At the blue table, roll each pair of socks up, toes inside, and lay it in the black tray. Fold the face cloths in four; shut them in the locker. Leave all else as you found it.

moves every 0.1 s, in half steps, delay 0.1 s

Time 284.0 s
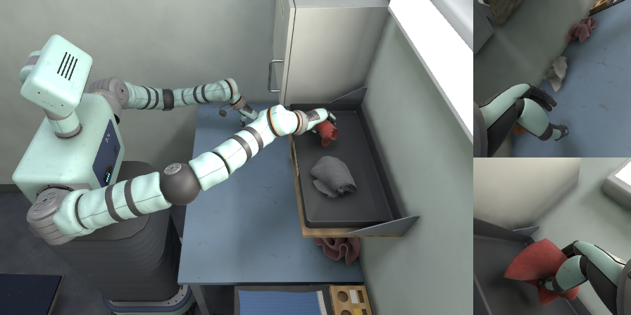C550 R560666414548586518580449531015t512523605i518552606m503551606e464642350 L508733483500600500403500522040t512487605i518435606m503435605e419714508

R504518498498500504500
R504514496498500504500t501506499i500496499m500497499
R504514498t501508499i500495499m500496499
R504516498500500502500t501509498i500494498
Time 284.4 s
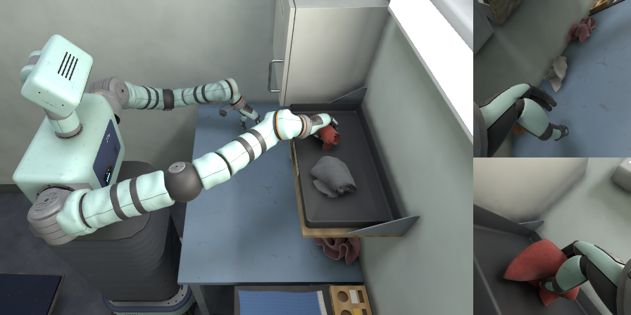C550 R562672415545588517582452532016t512523605i518552606m504551606e464646355 L508733483500600500403500522040t512487605i518435606m503435605e419714508

R502514498498500504500
Rt501507499i500495499
Rt501506499i499496499m500497499
Rt500505499i499497499
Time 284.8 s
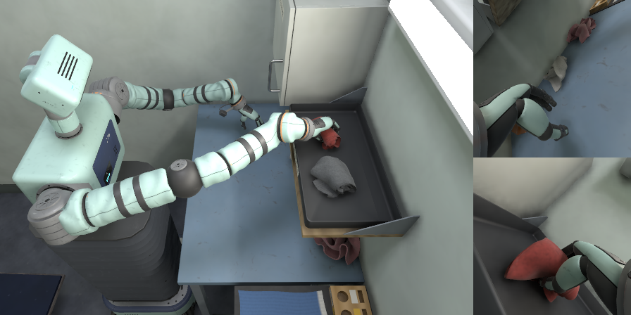C550 R564675415542589516583455532014t512524605i518551606m504550606e464650360 L508734483500600500403500522040t512487605i518435606m503435605e419714508

R494498495
Rt500505499m500498499
hold
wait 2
Rt500498500i500503501m500504500
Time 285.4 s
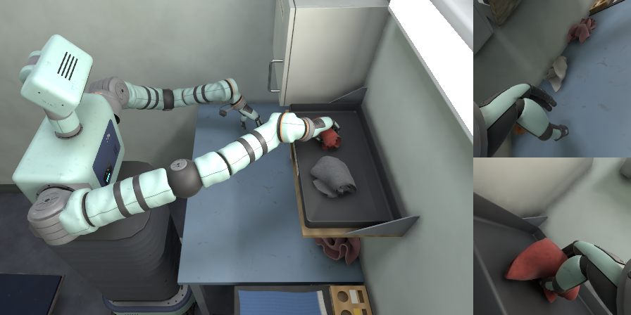C550 R564675415543589516583455532015t512523605i517552606m504551606e464650360 L508734483500600500403500522040t512487605i518435606m503435605e419714508

R494494495t500483501i501520502m500521501
Rt500471500i500532500m500532500
Rt501471498i500531497m500528499
Rt501471495m500520497
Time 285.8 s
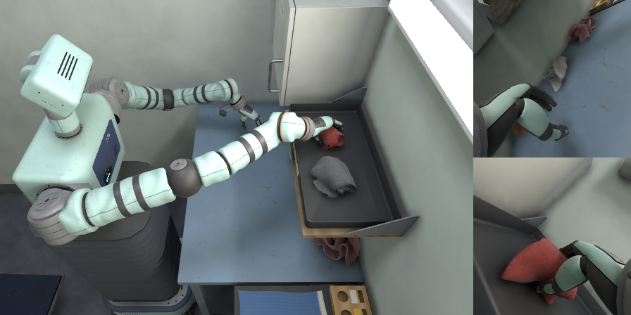C550 R564674415543589516583454532049t512513607i518575608m504574608e464650360 L508733483500600500403500522040t512487605i518435606m503435605e419714508

Rt501471493i500507498m500509498
Rt501469491
Rt502469491
Rt502469490
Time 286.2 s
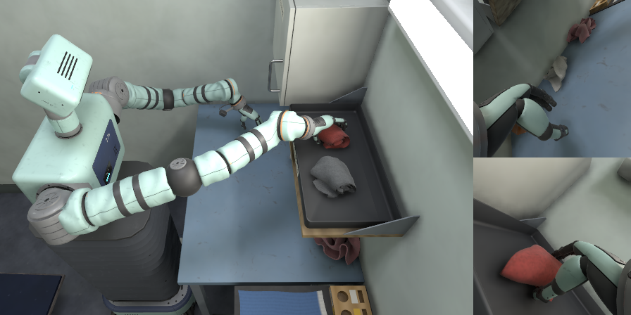C550 R564673415543589516583454532070t513503606i518587605m503587605e463649360 L508734483500600500403500522040t512487605i518435606m503435605e419714508

R494510497t502470489
Rt502470487
Rt502470487
Rt502472486
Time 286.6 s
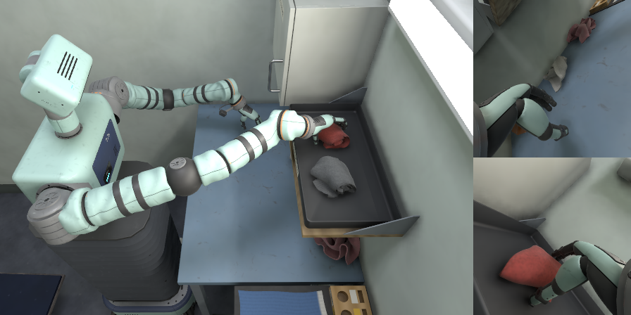C550 R564673415542589516583455532079t513495605i518587605m503587605e463649360 L508734483500600500403500522040t512487605i518435606m503435605e419714508

Rt503475487
R496512498t501475487 L498496498
hold
R496510498t500479489
